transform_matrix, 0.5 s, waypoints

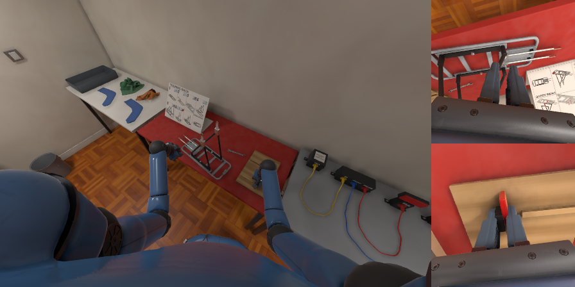R 505 -189 32, 0 0 -100, 36 93 0, 16. L 566 317 162, 48 -14 -86, 67 69 26, 15. Base. Camera 105 13 901, 61 10 -78, 17 -99 0
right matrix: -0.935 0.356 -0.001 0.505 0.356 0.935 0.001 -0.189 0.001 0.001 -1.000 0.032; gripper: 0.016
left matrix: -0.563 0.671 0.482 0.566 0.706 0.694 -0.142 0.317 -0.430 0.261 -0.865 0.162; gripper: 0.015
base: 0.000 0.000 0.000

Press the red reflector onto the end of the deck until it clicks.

right matrix: -0.984 0.176 0.002 0.512 0.176 0.984 0.002 -0.177 -0.001 0.002 -1.000 0.066; gripper: 0.000
left matrix: -0.563 0.671 0.482 0.566 0.706 0.694 -0.141 0.317 -0.430 0.261 -0.864 0.162
